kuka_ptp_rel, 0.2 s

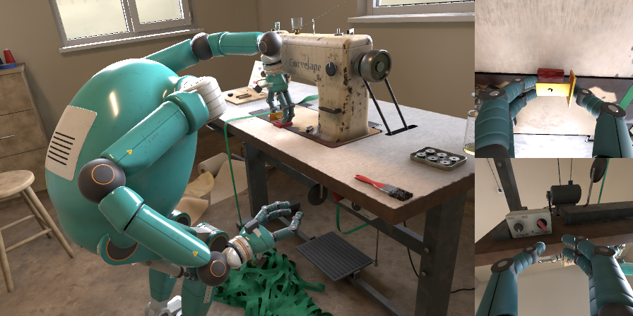R joints -43 3 29 108 5 64 -54, 94 -487 669, 97 -19 14, 19 98 0, 26, tips 0 -22 145, 12 21 147, -12 21 147. L joints 147 6 -78 70 100 -88 -15, 405 -239 794, 9 -3 -100, 36 93 0, 50, tips 0 34 145, 12 -33 146, -12 -33 147. Torso joints 229. Base. Camera -509 -930 1150, 65 65 -40, 67 -73 -11

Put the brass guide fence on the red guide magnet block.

R: GRIP(26.1)
L: PTP_REL {A1 -0.44, A2 -0.10, A3 -0.25, A4 0.24, A5 -0.37, A6 0.34, A7 0.18}
L: GRIP(35.2)
